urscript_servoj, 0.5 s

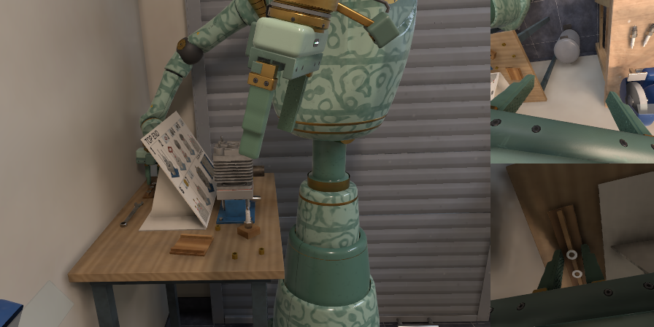R joints 51 52 -114 53 -86 32 -61, 348 -522 23, 6 -5 -100, -80 60 -8, 28. L joints 78 54 -73 69 122 -99 -17, 545 389 387, 13 -23 -96, 87 50 0, 110. Torso joints 537. Base. Camera 814 712 485, -55 -78 -31, -81 59 -4
servoj([0.8856, 0.9146, -1.9834, 0.9178, -1.4961, 0.5552, -1.0599]) # right
rq_move(191) # right
servoj([1.3541, 0.9346, -1.2698, 1.1959, 2.1298, -1.7305, -0.2909]) # left
rq_move(0) # left
set_torso([0.537])
set_base([0.000, 0.000, 0.0000])

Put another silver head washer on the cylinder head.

servoj([0.8965, 0.9244, -1.9904, 0.9351, -1.5075, 0.5572, -1.0475]) # right
rq_move(233) # right
set_base([0.000, 0.000, 0.0002])
